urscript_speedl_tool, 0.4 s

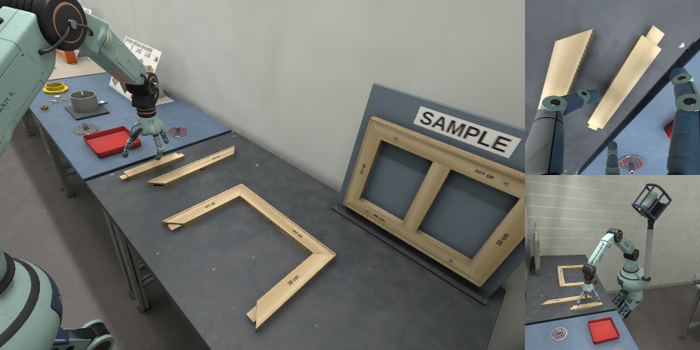R -346 558 883, 0 100 0, -72 0 69, 125, tips 0 -29 145, 79 46 142, -79 46 142. Base. Camera 629, 5 57 82, 100 -8 0

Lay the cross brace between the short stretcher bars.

speedl(in_tool([0.000, -0.002, 0.058, 0.00, 0.00, 0.00]), a=5)
rq_move(31)
set_thumb([0.000, 0.005, 0.000])
set_index([0.000, 0.000, 0.000])
set_middle([0.000, 0.000, 0.000])
set_base([0.000, 0.000, 0.000])
